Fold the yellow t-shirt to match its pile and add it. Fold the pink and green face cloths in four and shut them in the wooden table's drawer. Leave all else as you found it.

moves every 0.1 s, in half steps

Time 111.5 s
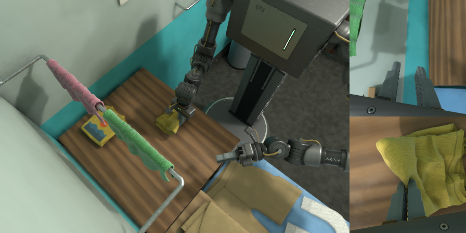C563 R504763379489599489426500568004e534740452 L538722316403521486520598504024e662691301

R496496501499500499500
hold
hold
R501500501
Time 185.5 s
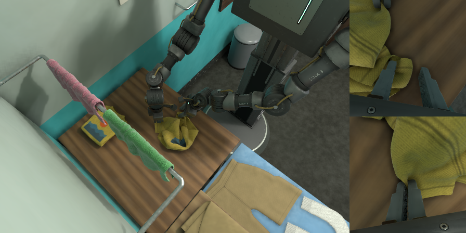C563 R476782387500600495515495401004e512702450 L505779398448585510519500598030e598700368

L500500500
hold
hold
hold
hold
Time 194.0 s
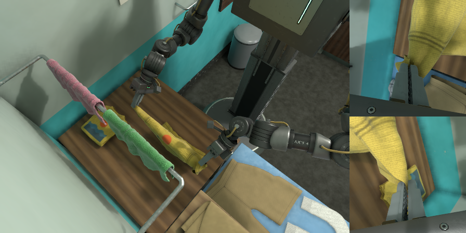C563 R453727378452572449445430454004e517707470 L524727313437567460548574547003e626668306

hold
hold
R501500501 L500500500
R501510501e496510501 L500510500e501508499
R500526500e496526501 L500526500e501524499
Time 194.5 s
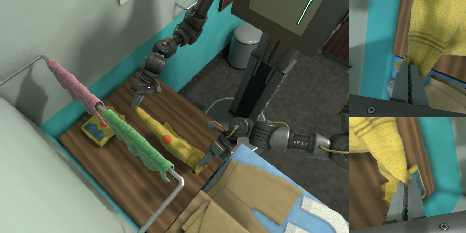C563 R453729378452572449445430454004e516708471 L524729313437567460548574547003e626669306

R500542500e497538500 L500542500e501540499
R500552500e497542503 L500552500e501546501
R500552500e497542503 L500552500e501546501
R500544500e499542501 L501544501e500542500
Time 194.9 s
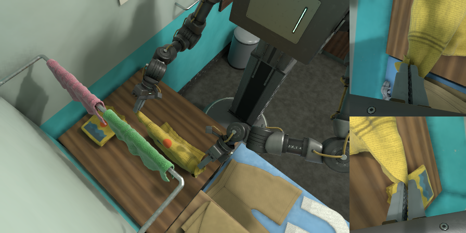C563 R453740378452572449445431453004e516716472 L523740313437567460548574547003e626678306

R500538500e499542499 L501540501e501540499
R500540500e499542499 L500540500e501542499
R500534500e500542494 L500532500e503540497
R500518500e502532493 L500518500e503526497
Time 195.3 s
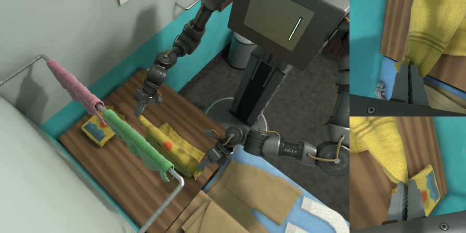C563 R453747378452572449445430454004e516725471 L523747313437567460548574547003e626687306

hold
R501498501
hold
hold
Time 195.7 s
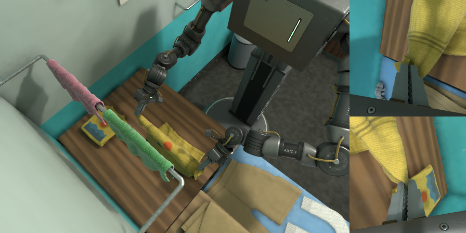C563 R453747378452571449445430454004e516727471 L523747313437567460548574547003e626688306

hold
hold
hold
hold
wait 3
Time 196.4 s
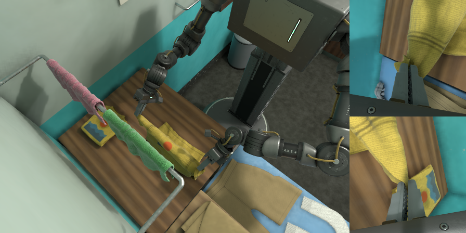C563 R453747378452572449445430454004e516727471 L523747313437567460548574547003e626688306

R496504496501502499500 L497504494
R492508491 L493508490500502497500
R487514485499504499500 L487514485
R483520481497506497500 L481518482499502496500
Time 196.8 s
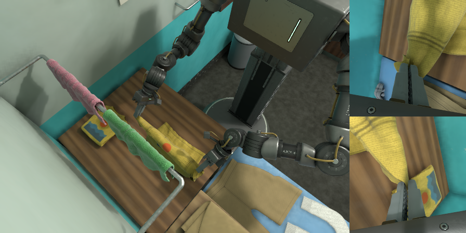C563 R452749376452572450444431454004e515726469 L522749311438567460550573547003e624688306

R477524478499506496500 L478522479499504496500
R477526475499506496500 L477526475497504494500
R476528473499508496500 L477530472499504493500
R477530475499508496500 L476528473499504493500
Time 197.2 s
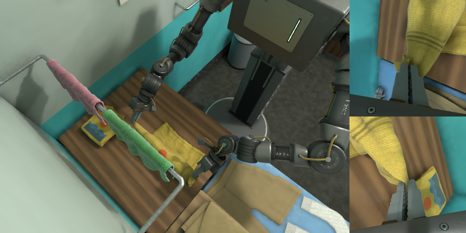C563 R447754371452573452439432458004e511725464 L517755307440570461554572544002e619689308

R476530473499508496500 L476528473499504493500
R477530475499508493500 L476530473
R477530475497508494500 L477532475499504496500
R477532475499508496500 L479532476497504494500
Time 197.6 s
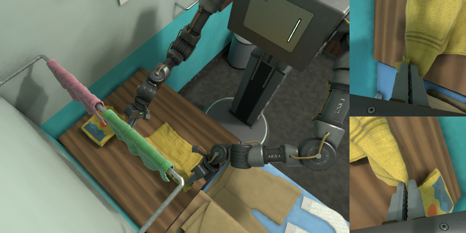C563 R442761365452575453434435463004e509722457 L512761301441572462558570543002e613689311

R479534476499508496500 L479532476497504494500
R480532478497508494500 L479532476
R478532479497508494500 L479534476499504496500
R480532478497508494500 L481534479499504496500
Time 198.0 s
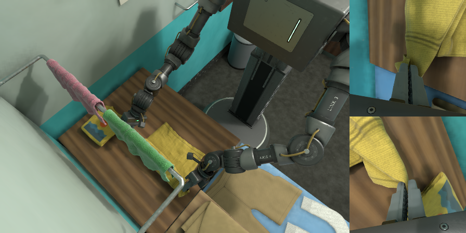C563 R437768360453576455430437467004e506719449 L507768296443573463561568540002e606690315

R483532481497508494500 L483530481497504497500
R485526484499506496500 L485528484497502497500
R489520488497504497500 L489520488
R493514493499504499500 L493512493500500497500
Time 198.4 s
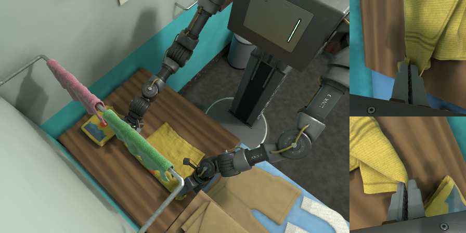C563 R434774357453577456426439472004e505716442 L503774292444574463563567538002e599692320

R496506496 L497506494
R499500499
hold
hold
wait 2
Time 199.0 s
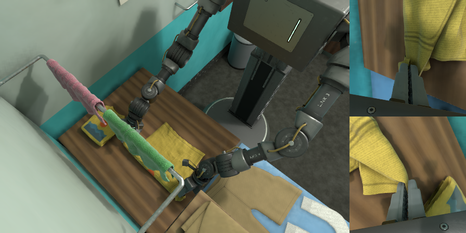C563 R433775356453577456426439473004e504715441 L503775291444575464564567538002e598692322

R497500503500500500528 L501500499499502501530
R494500505 L503500497
R493500507 L506500497500500500500
R493500507 L506500497
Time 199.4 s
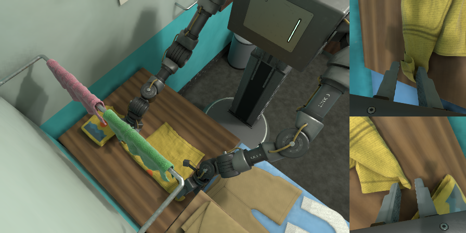C563 R432775357453577456426439473030e504715441 L504775291444574464564567538033e598692321

R493500507 L504498496
R494500505 L503498497
R496500504 L503498497
R496500504 L503498497
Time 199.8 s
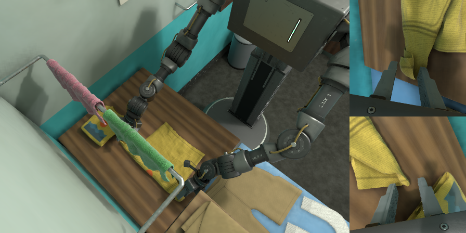C563 R431775358453577456426439472032e503715442 L504775290444574464564567538032e599692320

R496498504 L504498496
R498498504 L504496496
R501494507500500497500 L507492499
R504490510500502497500 L511488503501498499500
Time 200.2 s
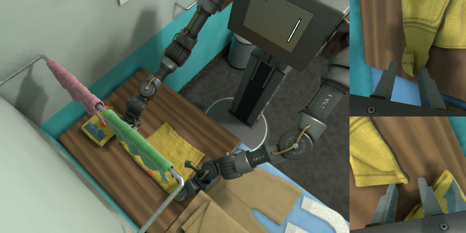C563 R430775359454577456425440473032e503715443 L505774290444574464564567538032e601691319

R506482513500502497500 L515484508e517486480
R512476516502502496500 L516478512504498499500e521484476
R515468519502502496500 L521474514504498499500
R516468521500502497500 L521472514504498499500
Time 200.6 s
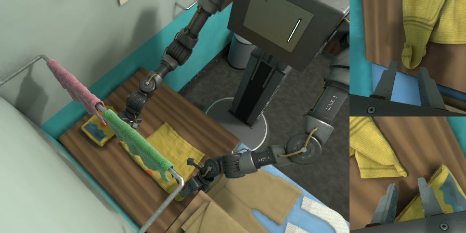C563 R433770362455579458423442473032e504717447 L509770292445576464564565540032e605689314

R509478513499502499500 L514482509501498499500
hold
hold
hold
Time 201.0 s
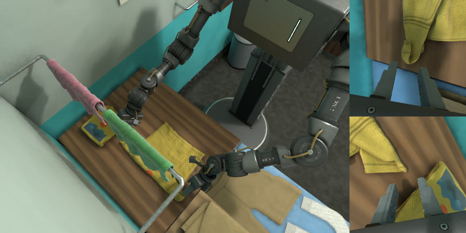C563 R434767364455579458423442474032e505719449 L511767293446576464564565541032e607688312

L500500500
hold
R501498499
hold
